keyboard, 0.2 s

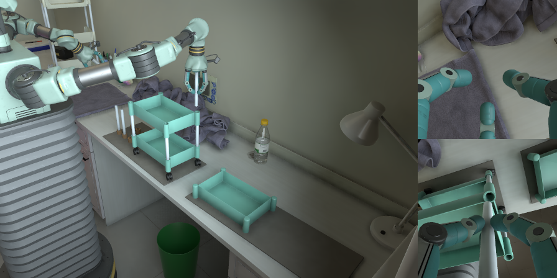R -40 551 1323, -1 100 0, -8 0 -100, 8, tips 0 -12 146, 11 6 147, -10 6 146. L -559 625 1793, 50 75 44, 66 0 -75, 40, tips 0 28 147, 24 -14 146, -25 -14 146. Base. Camera 1699, 1 51 86, 100 -2 0

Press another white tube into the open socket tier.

R> d1 f1 x8
